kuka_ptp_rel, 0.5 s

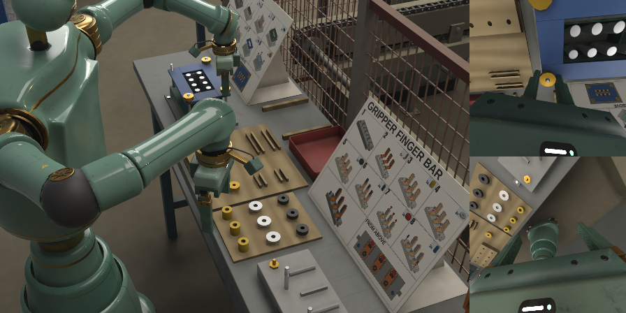R joints 120 49 -104 104 -110 110 -153, 472 -246 220, 0 -1 -100, -17 -98 1, 110. L joints 101 74 -97 113 122 -104 -102, 424 378 115, 0 0 -100, -13 99 0, 30. Torso joints 327. Base. Camera 607 -1144 1041, -8 79 -61, 100 9 -2

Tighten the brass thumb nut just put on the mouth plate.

L: PTP_REL {A1 -1.62, A2 0.12, A3 2.00, A4 0.11, A5 0.07, A6 -0.70, A7 -14.94}
L: GRIP(46.9)
